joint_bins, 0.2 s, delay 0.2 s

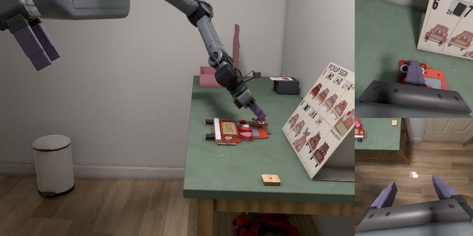R joints 44 111 -45 133 -54 16 -99, 353 -400 360, 32 30 -90, 70 -71 1, 94. L joints 17 67 -64 103 1 -55 -77, 454 445 55, 58 35 -74, 52 -85 0, 0. Torso joints 689. Camera 953 -816 456, -55 78 -30, 82 58 0

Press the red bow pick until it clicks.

128 128 128 128 128 128 128 255 128 128 128 128 128 128 128 109 128
